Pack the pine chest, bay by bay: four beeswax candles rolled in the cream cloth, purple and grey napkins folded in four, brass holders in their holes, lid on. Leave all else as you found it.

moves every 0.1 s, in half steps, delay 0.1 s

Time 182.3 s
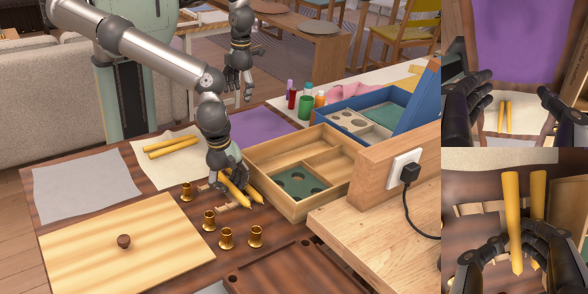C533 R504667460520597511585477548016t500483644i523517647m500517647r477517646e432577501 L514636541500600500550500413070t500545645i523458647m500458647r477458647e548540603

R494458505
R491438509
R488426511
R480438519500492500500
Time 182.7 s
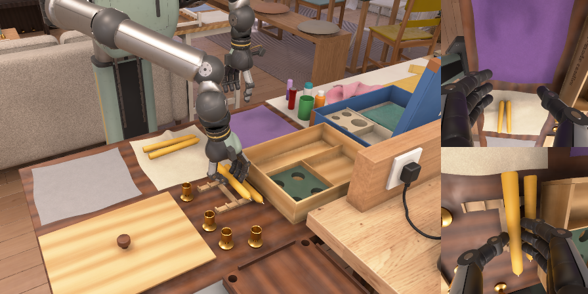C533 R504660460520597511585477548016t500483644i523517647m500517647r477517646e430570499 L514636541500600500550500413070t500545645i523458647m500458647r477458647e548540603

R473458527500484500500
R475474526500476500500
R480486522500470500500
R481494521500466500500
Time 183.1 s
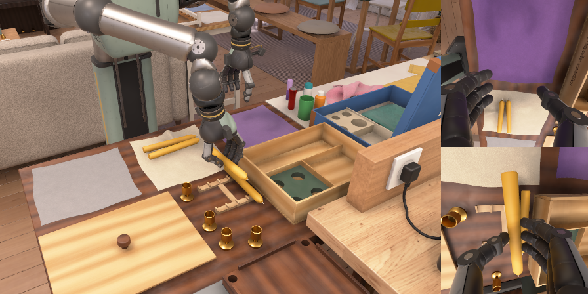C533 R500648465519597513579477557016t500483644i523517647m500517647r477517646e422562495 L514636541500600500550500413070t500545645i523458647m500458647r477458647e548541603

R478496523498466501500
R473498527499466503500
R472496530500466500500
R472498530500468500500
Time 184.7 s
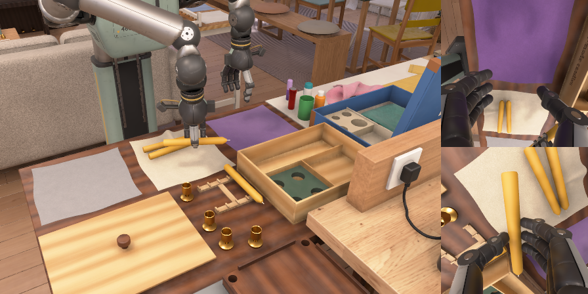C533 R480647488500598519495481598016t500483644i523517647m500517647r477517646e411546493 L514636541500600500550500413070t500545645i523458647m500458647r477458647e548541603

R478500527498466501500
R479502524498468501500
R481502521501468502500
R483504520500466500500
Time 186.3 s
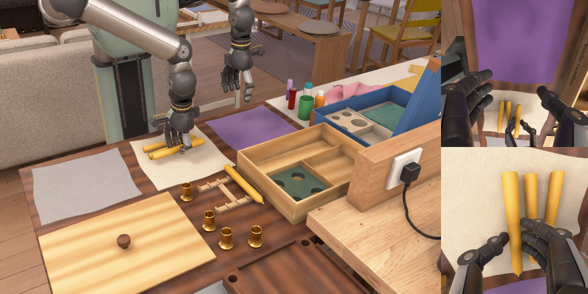C533 R467664504491598515449483584016t500483644i523517647m500517647r477517646e411551491 L514636541500600500550500413070t500545645i523458647m500458647r477458647e548541603

R498500501
hold
hold
hold
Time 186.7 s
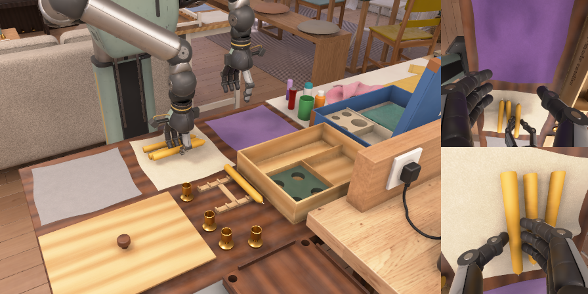C533 R467665504491598515449483584016t500483644i523517646m500517646r477517646e411551491 L514636541500600500550500413070t500545645i523458647m500458647r477458647e548541603

hold
hold
R500498500
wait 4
R499500503
R497506504
R497510504
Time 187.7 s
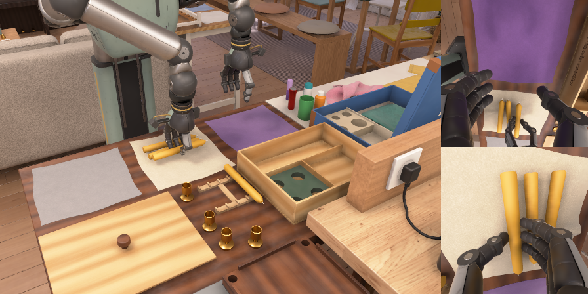C533 R468665504491598515449483584016t500483644i523517646m500517646r477517646e411551491 L514636541500600500550500413070t500545645i523458647m500458647r477458647e548541603

R496510502
R496510502
R496508502
hold
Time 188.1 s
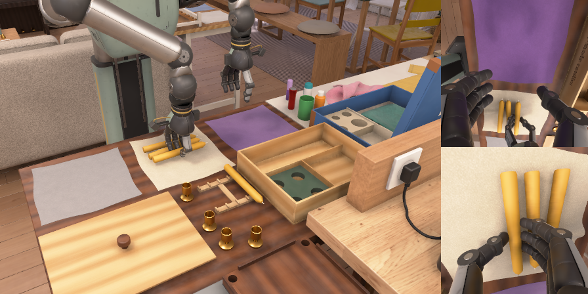C533 R467667504491598515449482584016t500483644i523517646m500517646r477517646e412553491 L514636541500600500550500413070t500545645i523458647m500458647r477458647e548541603

hold
hold
Rt500503499i500498499m500498499r500498499
Rt500499500i500499500m500499500r500499500
Ri500501500m500501500r500501500
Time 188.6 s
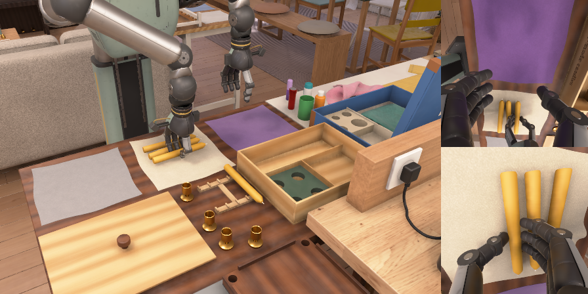C533 R467668504491598515449483584017t500483645i523517646m500517646r477517646e412553491 L514636541500600500550500413070t500545645i523458647m500458647r477458647e548541603

Ri500501500
Rt500499500i500502500m500502500r500502500
Rr500502500
R498500501t500496500i500503500m500503500r500503500
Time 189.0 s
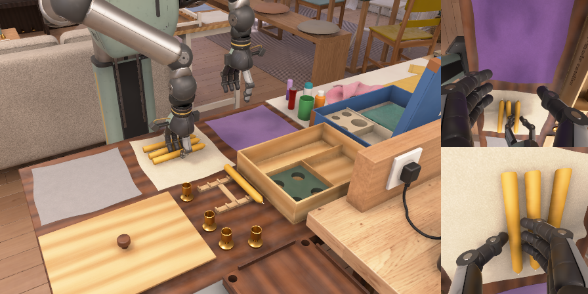C533 R467668504491598515449483584019t500481645i523518646m500518646r477518646e412553491 L514636541500600500550500413070t500545645i523458647m500458647r477458647e548541603

Rm500503500
hold
Ri500502500
hold
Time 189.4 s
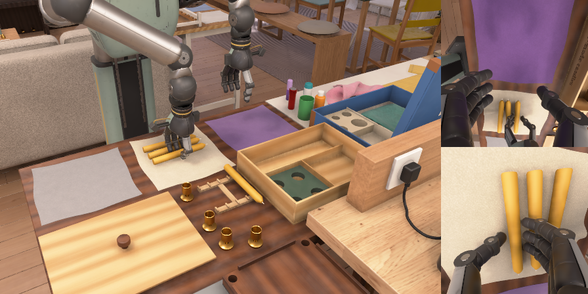C533 R467668504491598515449483584025t500478645i523520646m500521647r477521646e412554491 L514636541500600500550500413070t500545645i523458647m500458647r477458647e548541603

hold
hold
hold
Rt500499500
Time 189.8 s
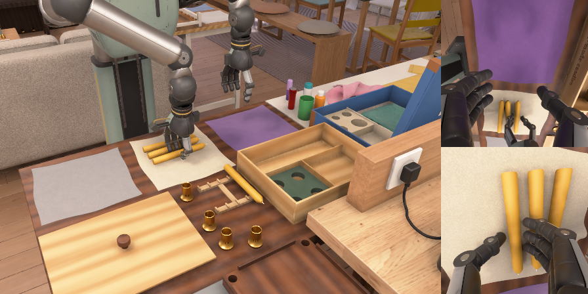C533 R467668504491598515449483584026t500478645i523522646m500521647r477521646e412554491 L514636541500600500550500413070t500545645i523458647m500458647r477458647e548541603

hold
hold
hold
R498494501
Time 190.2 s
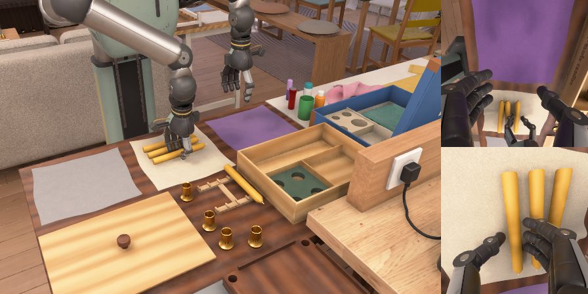C533 R467668504491598515449483584027t500477645i523522646m500521647r477521646e412554491 L514636541500600500550500413070t500545645i523458647m500458647r477458647e548541603

R498490501
R498476501
R498460501
R503442496
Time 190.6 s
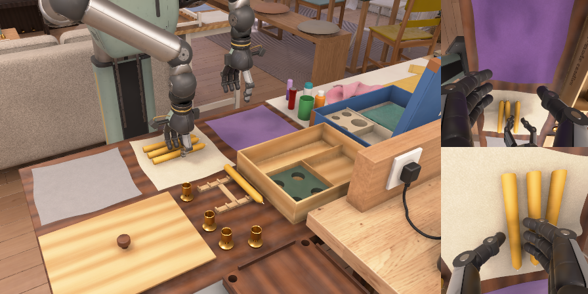C533 R467665504491598515449483584027t500477645i523522646m500521647r477521646e411552491 L514636541500600500550500413070t500545645i523458647m500458647r477458647e548541603

R505434493
R512444485502508499500
R518462478504518498500
R516480478506524499500
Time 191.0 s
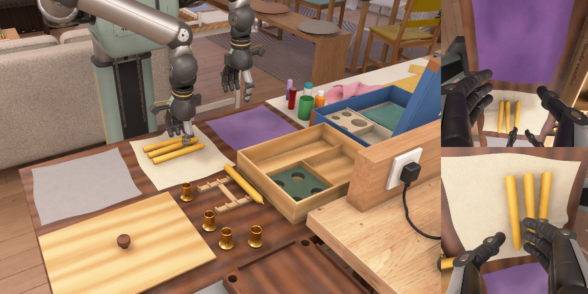C533 R470652502492598516453482586027t500477645i523522646m500521647r477521646e409545492 L514636541500600500550500413070t500545645i523458647m500458647r477458647e548541603

R512490483508528498500
R513494482508532498500e491514491
R516494478508532498500e494516492
R518496478507532496500e495520491
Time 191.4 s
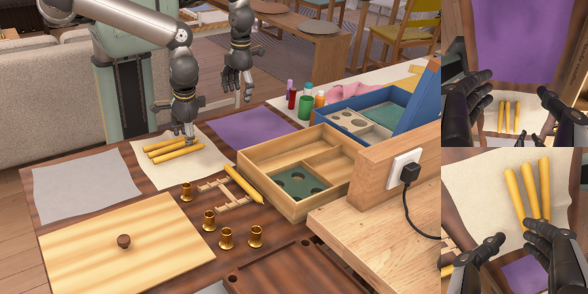C533 R474650497497597523473477593027t500477645i523522646m500521647r477521646e407547491 L514636541500600500550500413070t500545645i523458647m500458647r477458647e548541603

R520498477507532496500
R521498476508532498500
R522498473508532498500
R521498476507532496500
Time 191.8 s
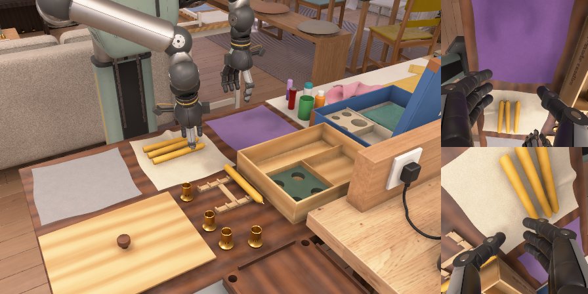C533 R479650492505596528495472596027t500477645i523522646m500521647r477521646e405551489 L514636541500600500550500413070t500545645i523458647m500458647r477458647e548541603

R521496476507532496500
R521496476505530497500
R520498474505532497500
R520498477508532498500
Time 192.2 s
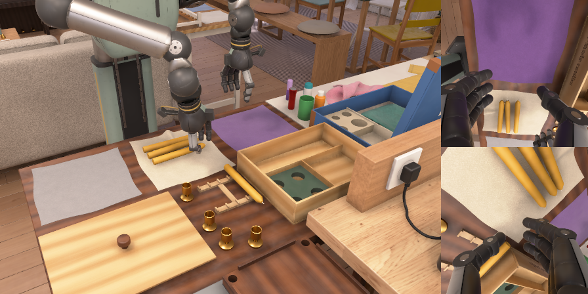C533 R484650486514594531518467593027t500477645i523522646m500521647r477521646e405556487 L514636541500600500550500413070t500545645i523458647m500458647r477458647e548541603

R521496476508532498500
R521496476507532496500
R520498477507532496500
R520498477507532496500
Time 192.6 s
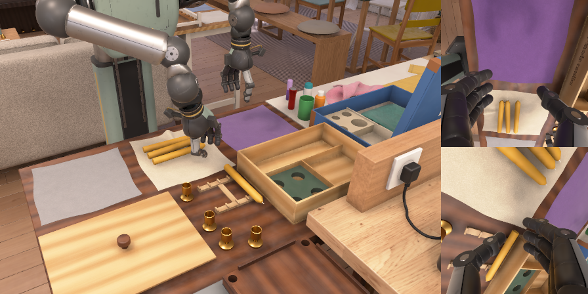C533 R489649480523592532539461583027t500477645i523522646m500521647r477521646e404561486 L514636541500600500550500413070t500545645i523458647m500458647r477458647e548541603

R521496476507532496500
R521496476508530498500
R520498477508532498500
R520498481505532497500
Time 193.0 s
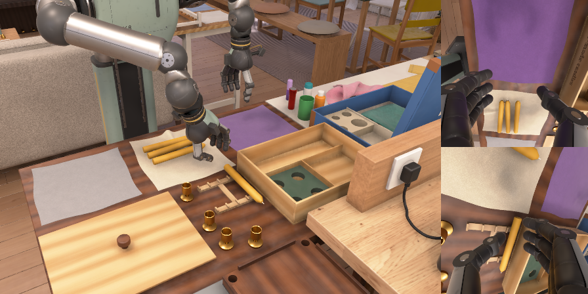C533 R494649475532590531557456569027t500477645i523522646m500521647r477521646e404565485 L514636541500600500550500413070t500545645i523458647m500458647r477458647e548541603

R516500483505532497500
R514500484507532496500
R515502486507530496500
R522508482505522497500
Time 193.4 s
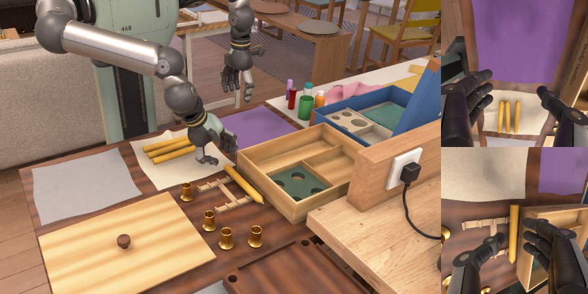C533 R498649471540587527571452551027t500477645i523522646m500521647r477521646e402569484 L514636541500600500550500413070t500545645i523458647m500458647r477458647e548541603

R528518477504514498500
R532526479502508499500
R529530486
R521526489
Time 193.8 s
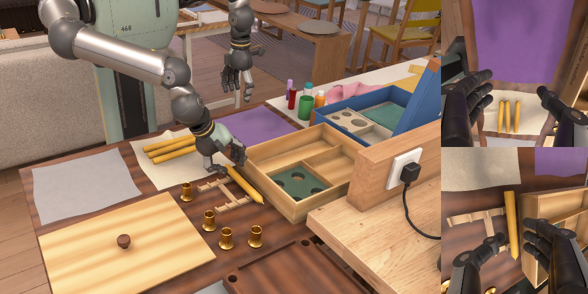C533 R505654466543586525575450542027t500477645i523522646m500521647r477521646e408574486 L514636541500600500550500413070t500545645i523458647m500458647r477458647e548541603

R514524493
R512522496
R510516497
R508512498
